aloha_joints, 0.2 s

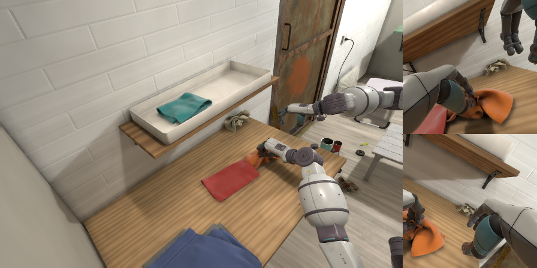R joints 57 62 -28 129 20 -81 72, 700 -361 128, 32 -3 -95, 86 -40 31, 44, tips 21 26 153, 30 90 155, 5 91 155. L joints 77 16 -64 103 0 -57 62, 774 -205 56, 41 -34 -85, -83 25 -50, 0, tips 24 -52 152, 32 -72 155, 6 -65 153. Torso joints 374. Base. Camera 689 638 844, 36 -71 -61, -92 -37 -11
[1.338, 0.283, -1.108, 1.802, 0.008, -1.003, 1.083, 0.00, 0.024, -0.052, 0.152, 0.032, -0.072, 0.155, 0.006, -0.065, 0.153, 0.988, 1.086, -0.483, 2.252, 0.349, -1.422, 1.250, 0.37, 0.021, 0.026, 0.153, 0.030, 0.090, 0.155, 0.005, 0.091, 0.155, 0.374, 0.000, 0.000, 0.000]

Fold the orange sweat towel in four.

[1.358, 0.291, -1.110, 1.820, 0.042, -1.028, 1.066, 0.00, 0.025, -0.080, 0.139, 0.029, -0.050, 0.145, 0.006, -0.058, 0.150, 0.988, 1.087, -0.482, 2.252, 0.349, -1.422, 1.250, 0.37, 0.021, 0.026, 0.153, 0.030, 0.090, 0.155, 0.005, 0.090, 0.154, 0.374, 0.000, 0.000, 0.000]
